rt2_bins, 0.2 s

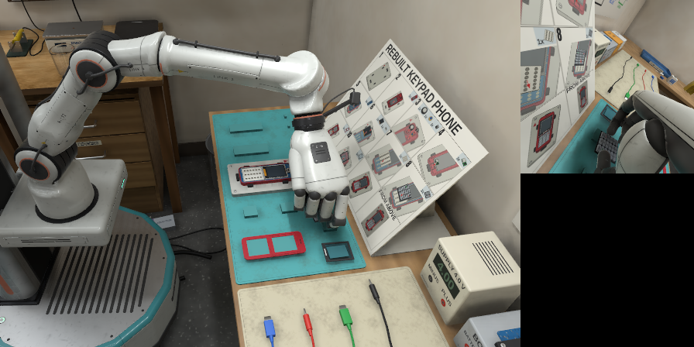R 735 -237 26, 2 0 -100, 21 -98 1, 17, tips 24 39 155, 24 92 157, 9 62 97, -14 58 87, -30 57 79. Base. Camera 564 -819 704, 4 72 -69, 100 -4 2

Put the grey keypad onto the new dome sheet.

0 101 152 131 128 129 123 251 128 128 128 128 128 128 128 128 128 128 128 128 128 128 128 128 128 128
